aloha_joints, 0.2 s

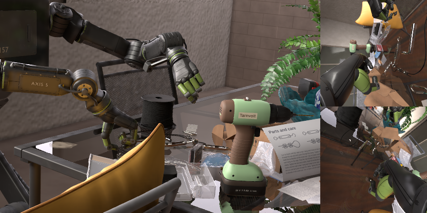R joints 75 26 -86 75 91 -47 -20, 554 -23 15, 3 4 -100, 44 90 5, 4, tips 17 33 106, 18 61 108, 6 43 73, -10 40 64, -21 39 58. L joints 55 47 -45 94 59 -56 -38, 610 249 119, 56 24 -80, -47 88 -6, 13, tips 17 -27 106, 17 -67 107, 7 -43 74, -10 -40 66, -21 -40 59. Torso joints 267. Camera 1435 -1062 481, -57 78 -24, 80 60 7
[0.964, 0.826, -0.793, 1.642, 1.031, -0.976, -0.672, 0.14, 0.017, -0.027, 0.106, 0.017, -0.067, 0.107, 0.007, -0.043, 0.074, -0.010, -0.040, 0.066, -0.021, -0.040, 0.059, 1.309, 0.452, -1.496, 1.311, 1.583, -0.814, -0.355, 0.04, 0.017, 0.033, 0.106, 0.018, 0.061, 0.108, 0.006, 0.043, 0.073, -0.010, 0.040, 0.064, -0.021, 0.039, 0.058, 0.267]

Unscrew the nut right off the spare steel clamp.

[0.962, 0.826, -0.793, 1.641, 1.030, -0.974, -0.672, 0.14, 0.017, -0.027, 0.106, 0.017, -0.068, 0.108, 0.007, -0.044, 0.073, -0.010, -0.041, 0.065, -0.022, -0.040, 0.058, 1.312, 0.480, -1.535, 1.458, 1.209, -0.785, 0.232, 0.04, 0.018, 0.032, 0.106, 0.018, 0.060, 0.108, 0.006, 0.044, 0.074, -0.010, 0.040, 0.065, -0.021, 0.039, 0.060, 0.268]
